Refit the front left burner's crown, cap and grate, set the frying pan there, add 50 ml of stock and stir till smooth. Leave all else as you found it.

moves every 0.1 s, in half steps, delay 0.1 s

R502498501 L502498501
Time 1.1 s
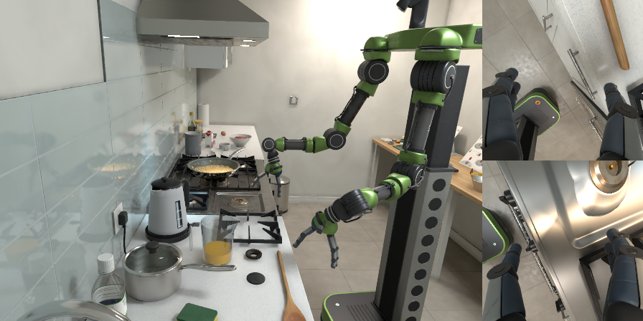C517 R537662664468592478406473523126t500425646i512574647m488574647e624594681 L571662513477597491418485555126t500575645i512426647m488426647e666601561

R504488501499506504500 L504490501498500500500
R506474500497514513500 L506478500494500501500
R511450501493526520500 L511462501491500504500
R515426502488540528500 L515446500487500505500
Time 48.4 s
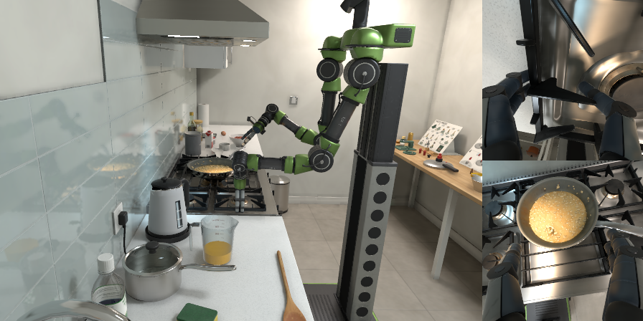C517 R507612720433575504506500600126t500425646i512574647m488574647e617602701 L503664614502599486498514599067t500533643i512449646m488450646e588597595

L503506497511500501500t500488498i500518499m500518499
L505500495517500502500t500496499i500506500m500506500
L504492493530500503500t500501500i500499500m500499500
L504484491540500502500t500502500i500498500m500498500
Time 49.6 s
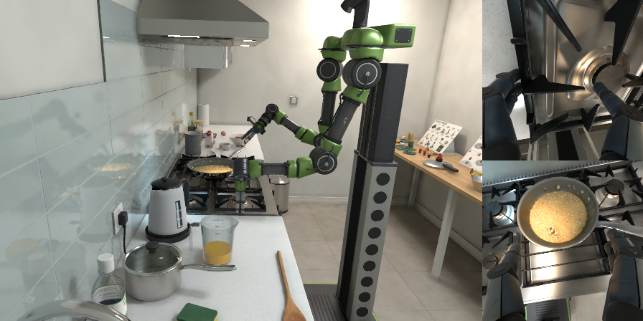C517 R506612719433575504506500600126t500425646i512574647m488574647e617602701 L503660616500598521498479598106t500556645i512433645m488433646e589598590

L502508524t500498501i500507502m500507502
L502506518i500508502m500507502
L503502512i500507501m500507501
hold
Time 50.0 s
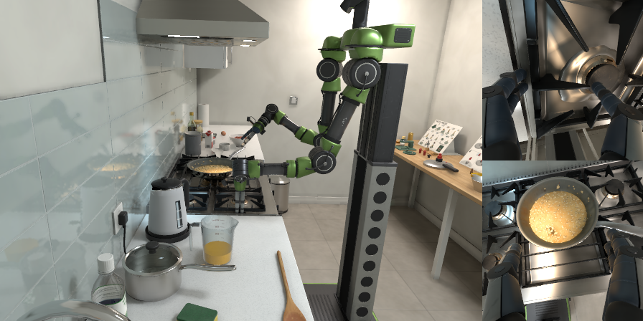C517 R506612720433575504506500600126t500425646i512574647m488574647e617602701 L503662620500598522498478598098t500555646i512439647m488439647e589598591

Li500503500m500503500
Li500503500m500503500
hold
Li500503500
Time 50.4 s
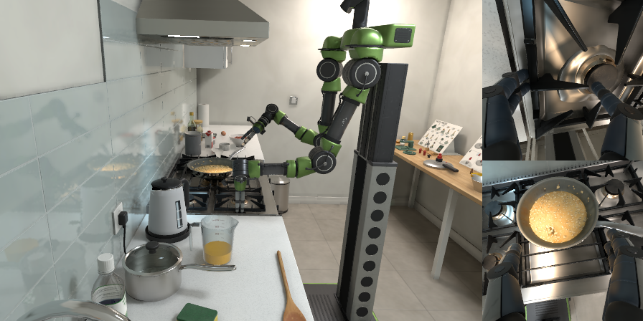C517 R506612720433575504506500600126t500425646i512574647m488574647e617602701 L503662620500598522498478598094t500554646i512443647m488443647e589598591

Li500503500m500503500
hold
Li500503500
Lm500503500
R502498501504498501500t500508500i500492500m500492500 L502494500t500493500i500501500m500499500
R503496505514496499500t500512500i500488500m500488500 L503488495t500489500i500499500
R504496509526494498500t500511500i500489500m500489500 L502468493t500489500
R506494515538492497500t500510499i500490499m500490499 L504444491t500498499i500504500m500503500
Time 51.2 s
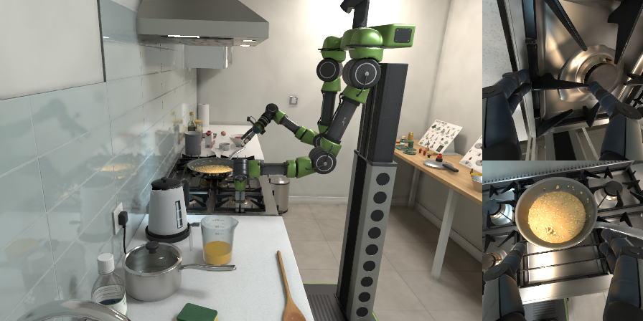C517 R507611721434575507504494600110t500436646i512563647m488563647e617602701 L503660620500598522498478598089t500549646i512443647m488443647e589598591

R506492517545490497500t500511500i500489500m500489500 L496418493501502504500t500490500i500511501m500510501
R507492519550488496500t500511500i500489500m500489500 L486402501502504508500t500490499i500514500m500513500
R507492519552486495500t500512500i500488500m500488500 L465398517506506515500t500488499i500513500m500513500
R507492521552486495500t500511500i500489500m500489500 L441402535510510522500t500496500i500503499m500502499
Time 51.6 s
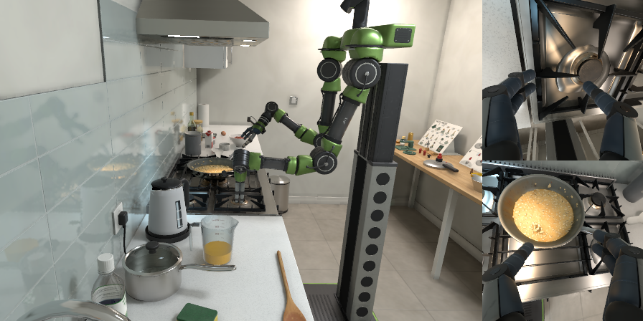C517 R507610724434572523497468595085t500449646i512550647m488550647e617602701 L501646620497597523500477597065t500537645i512456647m488454647e589598591

R507494519547488497500t500511500i500489500m500489500 L429418545511512526500t500491501i500507500m500507500
R505496513532492496500t500511500i500488500m500488500 L447446536509510518500t500496501i500512500m500512500
Rt500512500i500488500m500488500 L472472519505506511500t500495500m500512500
Rt500508500i500493500m500493500 Lt500495500i500512500m500512500
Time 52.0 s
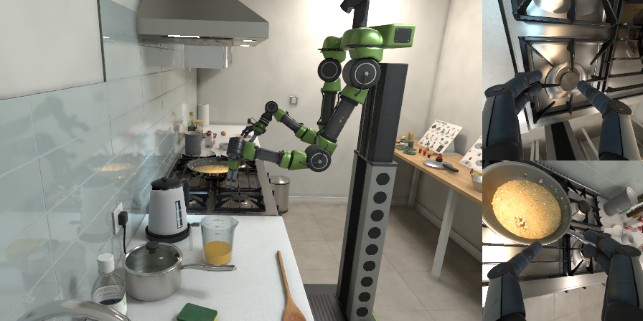C517 R508610727434567533492449586057t500462646i512536647m488536647e617602701 L491636626487595528509473596048t500531646i512466647m488464647e583596592

Rt500507499i500495499m500495499 Lt500496499i500502499m500502499
Rt500503500i500497500m500497500 Lt500487496i500508498m500508498
Rt500506499i500495499m500495499 Lt500498500i500503500m500504500
Rt500513497i500490498m500490498 Lt500501501i500504501
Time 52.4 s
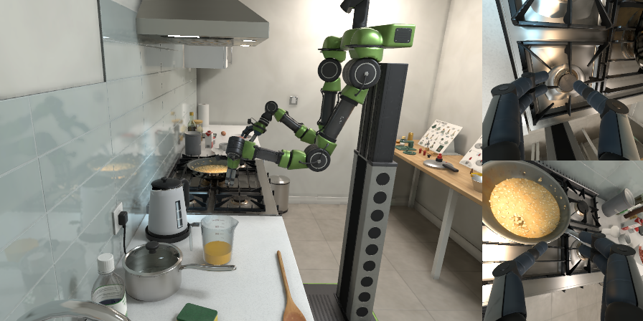C517 R508610727434567534491449585047t500468645i512531646m488531646e617602701 L491636626486595528509473596034t500522644i512472646m488471646e583596592

Rt500503500i500498500m500498500 Lt500503502i500499501m500500501
R502498501504498501500t500497501 L493492506501502504500t500494498i500505499m500505499
R503498503512496499500 L479480514504504507500t500501500i500501500m500503500
R506496509522494499500 L459462527506508515500m500502500
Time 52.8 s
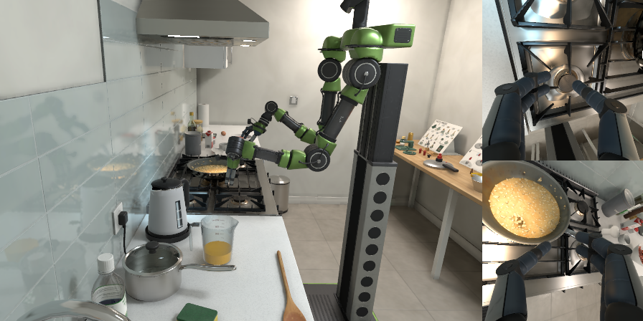C517 R508610727434567534491448585039t500472645i512528646m488528646e617602701 L490635626486595528510473596030t500522644i512475646m488474646e583596592

R505496513532492498500 L439446538510510522500
R506494517541490498500 L423436548511514528500
R506494517545490497500 L417430554514514532500
R506494517547490497500 L413428555515514533500
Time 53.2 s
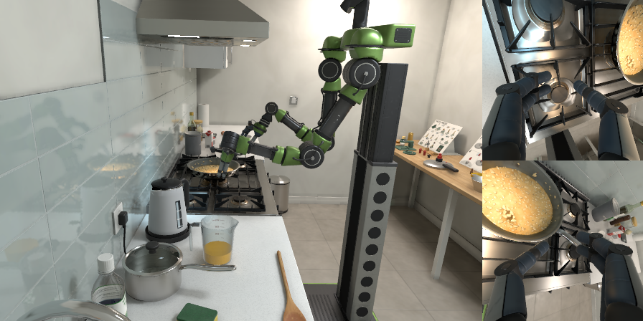C517 R508609730432559544486431571042t500470646i512528646m488528646e619602701 L478626634475590535521469593034t500526645i512475647m488475646e574591593

R506494517547490497500 L415428554515514533500
R509494518547488497500 L414428552515516533500
R509496518547488497500 L415428554513516534500
R509496518547488497500 L414426552513516534500
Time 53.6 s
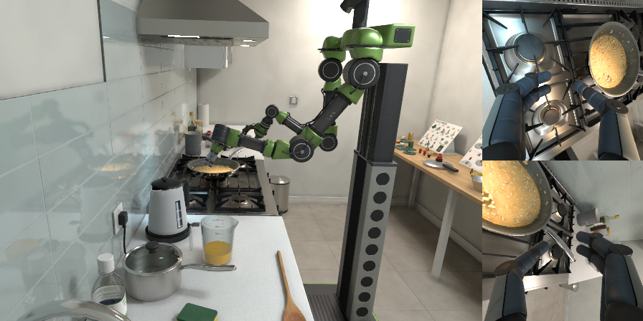C517 R509608733430548553481416550042t500470646i512529646m488529646e623602701 L463614643463581545534467588034t500526645i512475647m488475646e564585596

R507496519547490497500 L412428553514514532500
R506496517543490498500 L419432549514514530500
R506496515536492497500 L433442544511512526500
R504496509528494497500 L452458531507508519500
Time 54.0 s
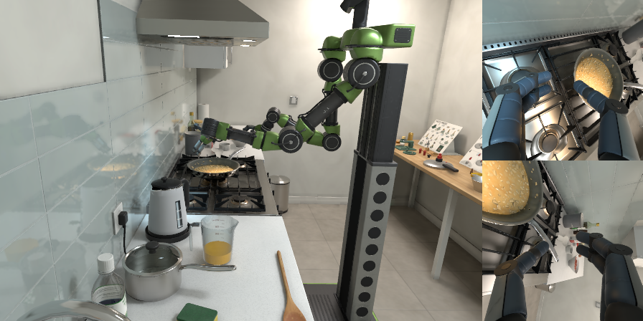C517 R509608736428536559477407530042t500470646i512529646m488529646e626602701 L451604650455572552545468583034t500526645i512475647m488475646e555578597

L474474519505504511500
R505498503508498500500 L487486507
R504498501
L502496500500500502500
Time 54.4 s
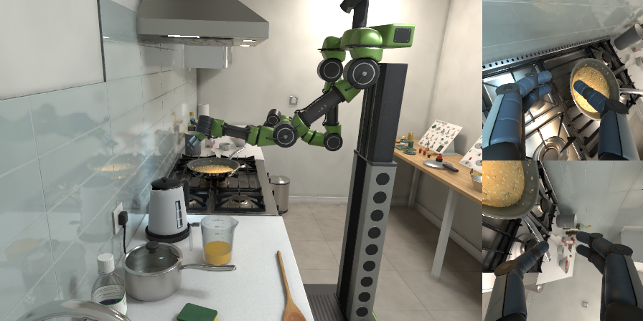C517 R510607737427531561476405520042t500470646i512529646m488529646e628602701 L445600654452568555550469581034t500526645i512475647m488475646e550572599

hold
hold
hold
B500499500
B500492500
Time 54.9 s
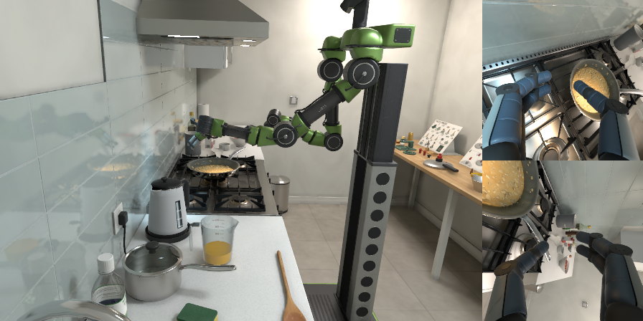C517 R510607737427531561476405520042t500470646i512529646m488529646e628602701 L445600654451567556550469581034t500526645i512475647m488475646e550572599

B500478500
B500463499
B500454499
B500451498
